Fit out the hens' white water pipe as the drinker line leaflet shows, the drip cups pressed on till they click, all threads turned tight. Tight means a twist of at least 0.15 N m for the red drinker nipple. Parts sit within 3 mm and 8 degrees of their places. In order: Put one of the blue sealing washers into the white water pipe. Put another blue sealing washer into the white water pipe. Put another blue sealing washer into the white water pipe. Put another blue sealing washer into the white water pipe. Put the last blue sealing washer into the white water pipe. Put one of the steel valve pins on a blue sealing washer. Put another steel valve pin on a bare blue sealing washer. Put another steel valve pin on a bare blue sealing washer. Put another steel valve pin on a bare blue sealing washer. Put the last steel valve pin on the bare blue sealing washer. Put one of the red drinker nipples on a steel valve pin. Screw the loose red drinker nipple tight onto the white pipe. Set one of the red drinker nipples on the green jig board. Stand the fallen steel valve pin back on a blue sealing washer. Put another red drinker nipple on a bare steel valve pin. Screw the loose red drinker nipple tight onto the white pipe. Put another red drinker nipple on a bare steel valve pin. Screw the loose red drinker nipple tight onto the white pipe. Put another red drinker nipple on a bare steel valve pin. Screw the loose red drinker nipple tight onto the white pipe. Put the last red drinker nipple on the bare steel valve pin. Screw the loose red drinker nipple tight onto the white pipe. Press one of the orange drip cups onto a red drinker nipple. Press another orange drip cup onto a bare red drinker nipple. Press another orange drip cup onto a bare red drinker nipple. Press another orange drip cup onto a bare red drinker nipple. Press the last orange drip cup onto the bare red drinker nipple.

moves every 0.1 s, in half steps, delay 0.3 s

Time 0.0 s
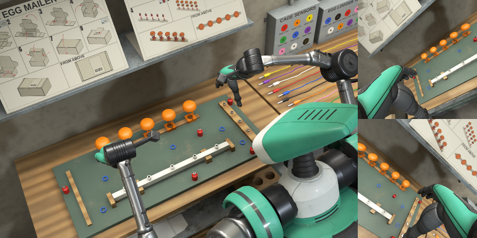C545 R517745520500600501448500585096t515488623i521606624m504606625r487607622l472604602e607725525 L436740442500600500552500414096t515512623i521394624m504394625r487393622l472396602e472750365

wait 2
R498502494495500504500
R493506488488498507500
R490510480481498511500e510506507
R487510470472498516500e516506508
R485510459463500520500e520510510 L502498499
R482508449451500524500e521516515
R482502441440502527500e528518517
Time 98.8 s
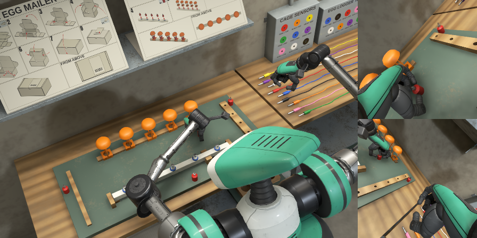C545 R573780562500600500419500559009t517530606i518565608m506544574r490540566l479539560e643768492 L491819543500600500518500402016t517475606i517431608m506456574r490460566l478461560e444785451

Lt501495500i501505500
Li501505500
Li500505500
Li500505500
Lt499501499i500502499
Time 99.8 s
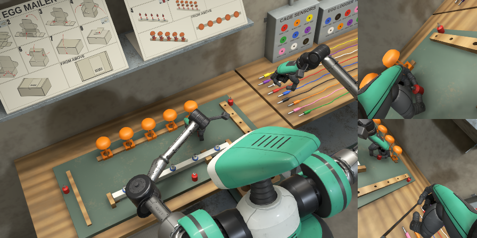C545 R573780562500600500419500559009t517530606i518565608m506544574r490540566l479539560e643768492 L491819543500600500518500402009t517471606i518438607m506456574r490460566l479461559e444785451

L474460462m500500497r500500497l500500498
L458458437m500500497r500500497l500500498
L446460420
L444464414m500500497r500499497l500499498
L443468413e441490427
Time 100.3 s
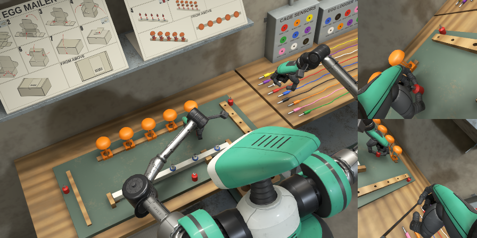C545 R573780563500600500419500559009t517530606i518565608m506544574r490540566l479539560e643768492 L489814539500600500518500402008t518470606i518438608m506456568r490460561l479461555e440783449

L442470411m500500497l500499498e446486420
L442470411
L441470410m500499498r500499499l500499499
L441476410
L442484416
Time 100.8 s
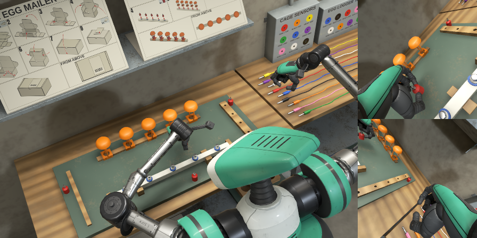C545 R573780563500600499419500559009t517530606i518565608m506544574r490540566l479539560e643768492 L475805518500600501518501402008t518470607i518438608m506456564r490459558l478460552e425781431

L458502437r500499499l500499500
L475516459
L489514481
L496506495
hold
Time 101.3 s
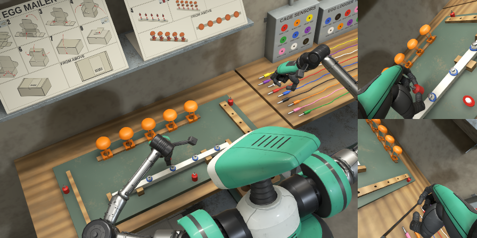C545 R573780562500600500419500559009t517530606i518565608m506544574r490540566l479539560e643768492 L461801497500600501518501402008t518470607i518438608m506455563r490458557l478459551e416780408

L500500500
L500498500498492501500
L503492498500462500500e504490529
L509484498500428500500e511484562
L515484496500408500500e520480587
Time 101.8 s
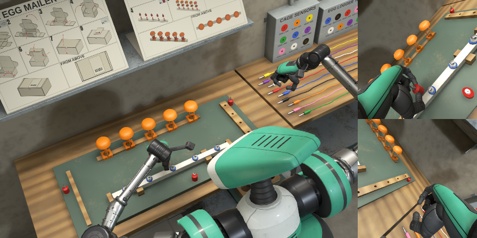C545 R573780562500600500419500559009t517530606i518565608m506544574r490540566l479539560e643768492 L460803495500600500518500402008t518470607i518438608m506455563r490458556l478458551e416780404

L520488497501402502500e526458593
R500500500 L519492496501404502500e533430585
L518492497501406502500e540392570
L518496497498404501500e551368559
Re502500499 L516496495500402503500e564372552
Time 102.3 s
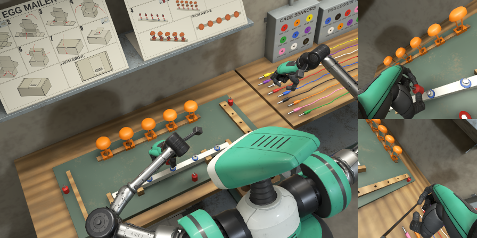C545 R573780562500600500419500559009t517530606i518565608m506544574r490540566l479539560e643769492 L462801494501600500570499429008t518470607i518438608m506455563r490458556l478458551e419775420

L516496495501402502500e571394545
L516500495502402499500e569424543
L518502497500402497500e571432535
L519502496500404500500e573430525
L518510494500414500500e578432517
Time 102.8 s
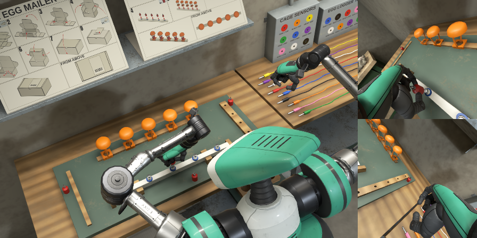C545 R573780562500600500419500559009t517530606i518565608m506544574r490540566l479539560e643769493 L466800493500600500600500507008t518470607i518438608m506455563r490458556l478458551e433747435

L515512496499428498500e595420507
L508510497500454497500e576440501
L502500499502480499500e535472497
hold
hold
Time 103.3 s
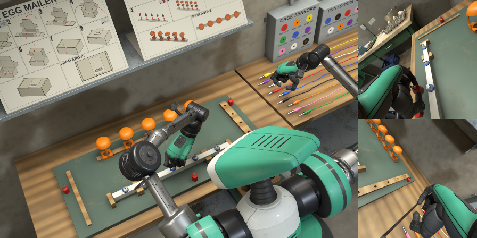C545 R573780562500600500419500559009t517530606i518565608m506544574r490540566l479539560e643768492 L470802492500600499565501576008t518470607i518438608m506455563r490458556l478458551e453728441

L488504504505502506500e509494498
L479508508508500511500e520486497
L479510508507500512500e523486498
L486510505506500511500e523486501
L494514502507502510500e534482499
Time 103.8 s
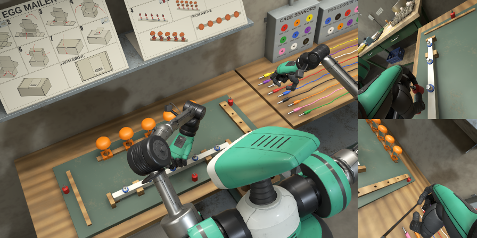C545 R573780562500600500419500559009t517530606i518565608m506544574r490540566l479539560e643768492 L469803493499600501558500582008t518470607i518438608m506455563r490458556l478458551e458724440

L500514500507502510500e546478498
L503512498505500506500e534486499
hold
hold
hold
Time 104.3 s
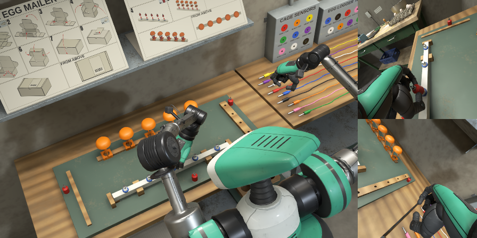C545 R573780562500600500419500559009t517530606i518565608m506544574r490540566l479539560e643768492 L466806494489599507558500581008t518470607i518438608m506455563r490458556l478458551e466720440

L496502501
L494506502498500497500
L494506502490500487500e466522508
L496504501485500479500e448534511
L496506501487500482500e454532509
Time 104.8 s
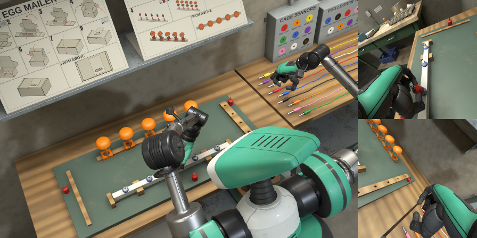C545 R573780562500600500419500559009t517530606i518565608m506544574r490540566l479539560e643768492 L466807494488599508558500582008t518470607i518438608m506455563r490458556l478458551e468719440

L498504501493500490500
L500504500e481516504
L502504499e481514501
hold
hold
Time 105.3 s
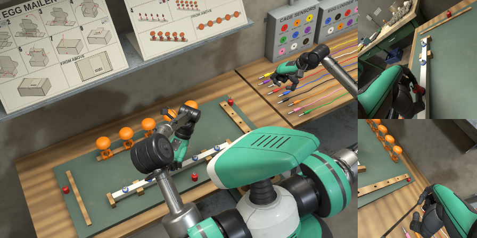C545 R573780563500600500419500559009t517530606i518565608m506544574r490540566l479539560e643768492 L465809494500600500558500581008t518470607i518438608m506455563r490458556l478458551e460725442

hold
L499502498500528500500t501490495i502511494r499499500e475510493
L497502500500560500500t501488494i502512493e454518485
L496502501500590500500
L497502502500608500500
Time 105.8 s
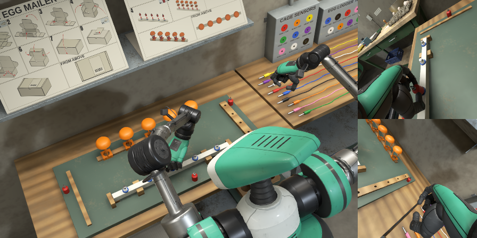C545 R573780562500600500419500559009t517530606i518565608m506544574r490540566l479539560e643768492 L465809494500600500558500581008t518470607i518438608m506455563r490458556l478458551e457727443

L497502502500618500500i502513494e445500446
L497502502500620500500e420526440
L498502504498620501500e409544431
L496502505498620501500e412552421
L498502504498618501500
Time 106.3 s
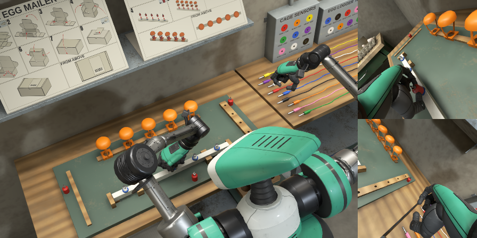C545 R573780562500600500419500559009t517530606i518565608m506544574r490540566l479539560e643768492 L465809494500600500599500517008t518470606i518437608m506455563r489457556l478458551e446728434

L498504504500618500500
L498504504500618500500e446552400
L498504504500616500500
L500506503498608501500
L501506502500598500500e481540457
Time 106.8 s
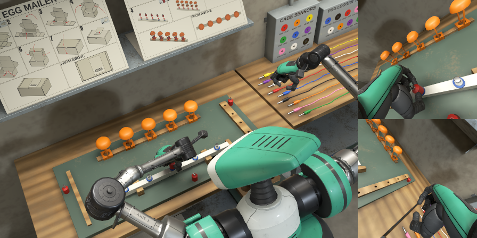C545 R573780562500600500419500559009t517530606i518565608m506544574r490540566l479539560e643768492 L465809495500600499563499422008t518469606i518437608m506455563r489457556l478458551e425740413

L501506502499594498500
L501506502499592498500e487544500
L503506500497592500500
L502506499497598500500
L503506498496606498500
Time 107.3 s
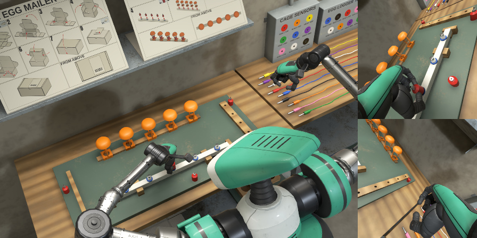C545 R573780562500600500419500559009t517530606i518565608m506544574r490540566l479539560e643768492 L465809495499600500475500403008t518470606i518438608m506455563r489457556l478458551e418751398

L503506498496612498500
L503506498496616498500
L505506496496620498500e528512599
L505506496497622500500
L504506495497622500500
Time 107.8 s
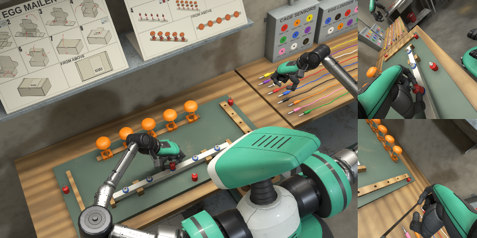C545 R573780562500600500419500559009t517530606i518565608m506544574r490540566l479539560e643768492 L465809496499600501409499458008t519470607i518438608m506455563r489457556l478458551e417760409

L504504495497622500500e551504592
L502504493496610501500
L501504494496592501500e543492558
L501504494496564501500e531486535
hold
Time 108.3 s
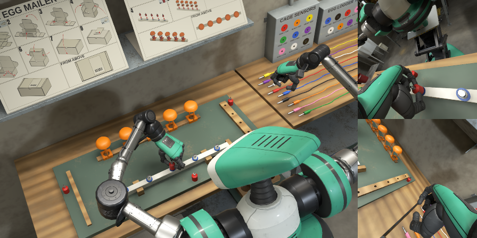C545 R573780563500600500419500559009t517530606i518565608m506544574r490540566l479539560e643768492 L466809495500600502419499559008t518470606i518438608m506455563r489457556l478458551e427762433

L500504497498508501500
hold
hold
Lt500493497i502507497
Lt500499500i500501500
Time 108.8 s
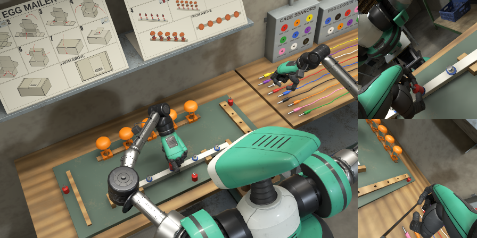C545 R573780563500600500419500559009t517530606i518565608m506544574r490540566l479539560e643768492 L466809495500600501455499589008t518470606i518438608m506455563r489457556l478458551e433760441

Lt500501500i500499500
Lt500502500i499498500
Lt500503500i500498500
Lt500503500i500497500
Lt499505500i499496500m500501504r500502502l500501501
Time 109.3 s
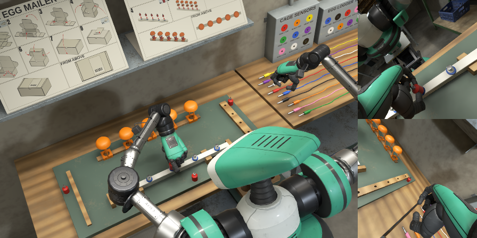C545 R573780562500600500419500559009t517530606i518565608m506544574r490540566l479539560e643768493 L466809495500600501455499589009t518470606i518437608m506455563r489457556l478458551e433760441

Lm500502507r500501504l501502505
Lt499501500m500501509r501503505l500501503
Lr500501506l501501505
L500496500500488500500m500499505l501501504
L500490503500462500500t500499500r500499503
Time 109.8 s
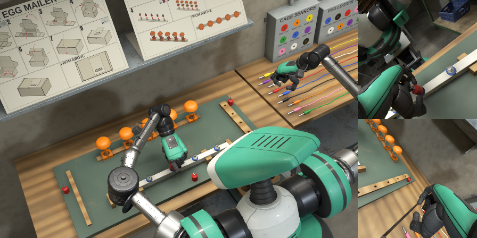C545 R573780562500600500419500559009t517530606i518565608m506544574r490540566l479539560e643768492 L466810495500600500455500589017t517476606i517432608m506457568r490459559l478460554e433760441

L498488504502430499500r500500502l500501502e471498461
L497494502502402499500r500500502e459494441
L497498502502386499500l500500501
L497500500502380499500
L497500500502380499500e455494399
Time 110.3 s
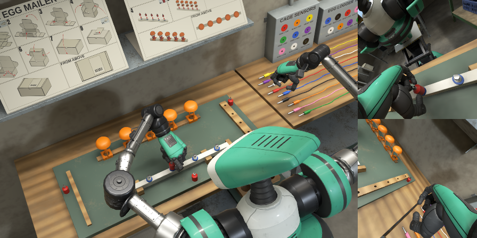C545 R573780563500600500419500559009t517530606i518565608m506544574r490540566l479539560e643768493 L466808495500600500428500569016t517475606i517432608m506456574r490460565l478461559e430760438

L496498501502380499500
L497498500502380499500
L497498500503384500500e482484409
L497498500503390500500
L499496498503398500500
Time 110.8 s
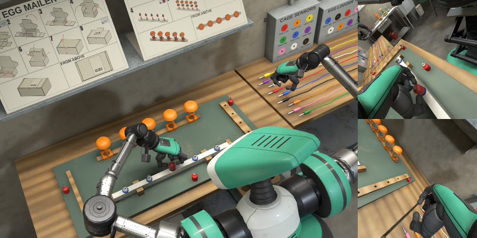C545 R573780562500600499419500559009t517530606i518565608m506544574r490540566l479539560e643768492 L465808496499600499404499472016t517475606i517432608m506456574r490460566l478461560e419759415

L500500497503404500500e505468464
L500498500503408500500
L500498500503408500500e505482504
L500496500503404500500e501498524
L500498497502396499500
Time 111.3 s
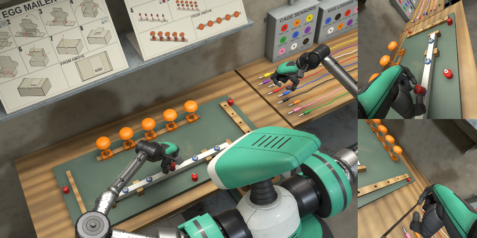C545 R573780562500600500419500559009t517530606i518565608m506544574r490540566l479539560e643768492 L465808495499600499465499407016t517475606i517432608m506456574r490460566l478461560e418753398

L502500499502390499500
L503498500503384500500e540450595
L503498498501380502500
L503498498500380500500e565450604
L505500496499380498500
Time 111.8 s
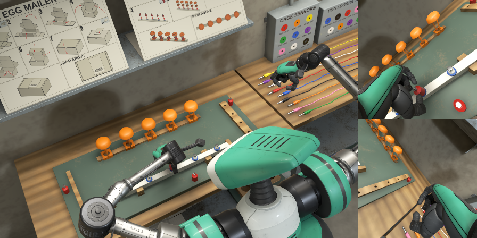C545 R573780562500600500419500559009t517530606i518565608m506544574r490540566l479539560e643768492 L465808495501600500551500414016t517475606i517432608m506456574r490460566l478461560e420748406

L505500496499380498500e573468588
L505502496497380500500e576464573
L506498498497380500500e581462562
L506500498497382500500e573474551
L504502499500396500500e550490537
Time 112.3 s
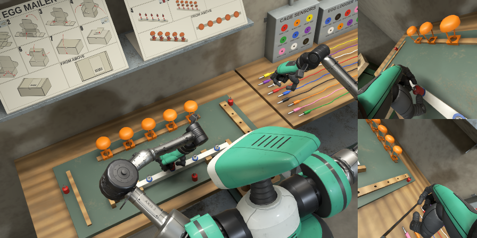C545 R573780563500600500419500559009t517530606i518565608m506544574r490540566l479539560e643768492 L465808494501600501600499502016t517475606i517432608m506456574r490460566l478461560e435738431

L503508500500418500500e545488527
L501508502500452497500e535484514
hold
L500500497500498500500
hold
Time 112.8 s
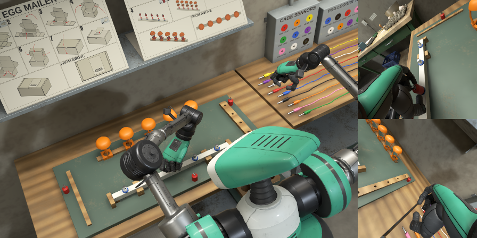C545 R573780563500600500419500559009t517530606i518565608m506544574r490540566l479539560e643768492 L465809494500600500561500580016t517475606i517432608m506456574r490460566l478461560e451732442

hold
Lt500498500i500503500
Lt500495500i501505500
Li501505500
Li501506500
Lt500498500i500500499
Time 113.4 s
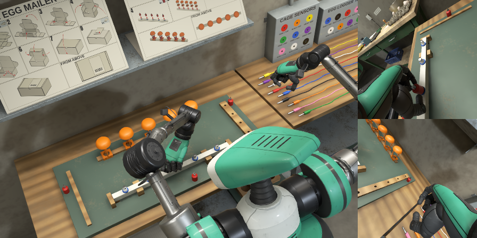C545 R573780562500600500419500559009t517530606i518565608m506544574r490540566l479539560e643768492 L465809494500600500558500581014t517474606i517433608m506456574r490460566l478461560e453730443

Lt500499499i500504498r500500499
Lt500494496i501508495m500500497r500500497l501500497
Lt501490495i502512494
L500498500500502500500m500500497r500500497
L500498500500526500500t501488495i502513494m500500497r500500497l501499497
L500500500500554500500m500500497
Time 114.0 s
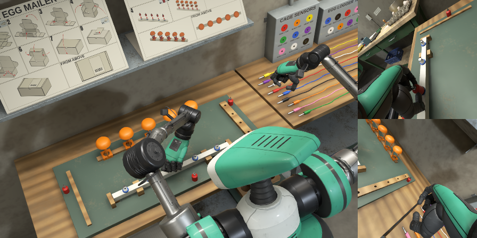C545 R573780562500600500419500559009t517530606i518565608m506544574r490540566l479539560e643768492 L465809494500600500558500581008t517470606i518437608m507456573r490460565l479461559e453730443

L500500500500584500500m500500497r500500497e491476472
L499502498500606500500m500500497r500499497l500500498e472482459
L497502500498616501500e442504448
L497502500498618501500m500500497r500499497l500500498e417530442
L496502501500618500500e407546432
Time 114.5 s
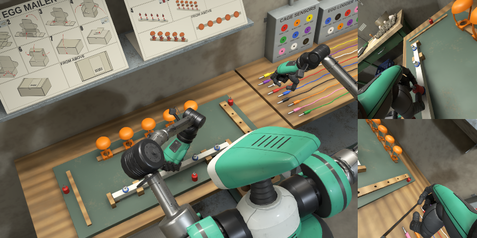C545 R573780562500600500419500559009t517530606i518565608m506544574r490540566l479539560e643768492 L465809494500600500582500557008t517469606i518437608m507456568r490460561l479460555e452728440

L494500502500618500500m500500497r500499498l500499498
L497502502500618500500e417556408
L495502504498618501500
L495502504498616501500m500499499r499499499l500499500
L497504502498614501500
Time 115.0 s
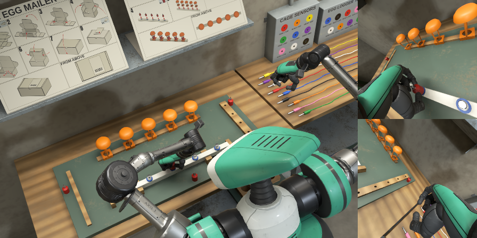C545 R573780562500600500419500559009t517530606i518565608m506544574r490540566l479539560e643768492 L465809494501600499590499457008t517469606i518437608m507456564r490459557l479460552e433734423

L497504502500606500500e469550428
L497504502499598498500
L497504502499592498500
L498506501499590498500e491526492
L498506501499588498500
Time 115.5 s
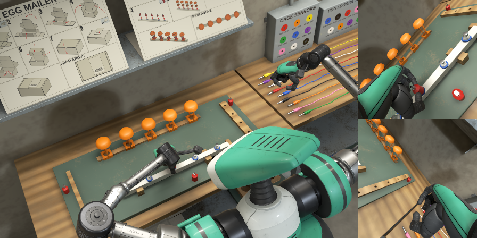C545 R573780562500600500419500559009t517530606i518565608m506544574r490540566l479539560e643768492 L465809495499600499511499401008t518469606i518437608m507455562r490457556l478458551e419749401

L500506500496590498500
L500506500496598498500e500522550
L503506500496604498500
L503506500496612498500
L503504500496618498500e525514601
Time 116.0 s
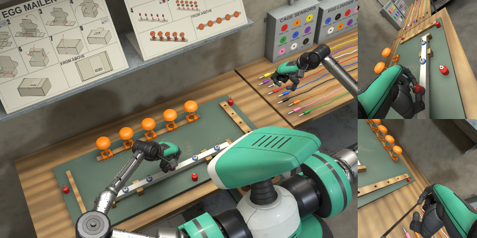C545 R573780562500600500419500559009t517530606i518565608m506544574r490540566l479539560e643768492 L465809495498600501436500423008t518469606i518437608m507455562r489457556l478458551e417755400

L504504499496620498500
L504504499497620500500e545504604
L503504498497620500500
L503504498496614501500e553500585
L503504498496596501500
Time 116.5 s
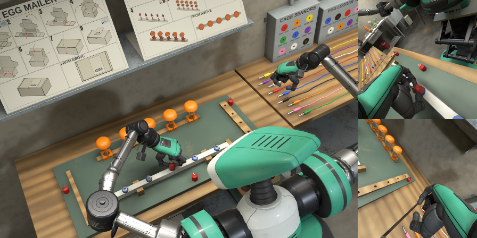C545 R573780562500600500419500559009t517530606i518565608m506544574r490540566l479539560e643768492 L465809496499600501401499511008t518469606i518437608m507455562r489457556l478458551e421759421

L502502499496572501500
L502502499497540500500
hold
hold
Lt500490495i502512494
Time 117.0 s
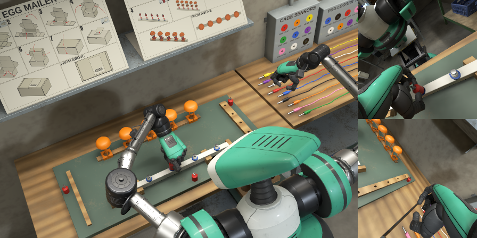C545 R573780562500600500419500559009t517530606i518565608m506544574r490540566l479539560e643768492 L466809495501600501447499585008t518469606i518437608m507455562r489457556l478458551e432760440

Lt500495498i501506498
Lt500501500i500500501
Li500499500
Lt500502500i500498500
Lt500503500i500498499
Lt499505501i499496500
Lt499504500
Lt499502500m500501504r500500503l501502502
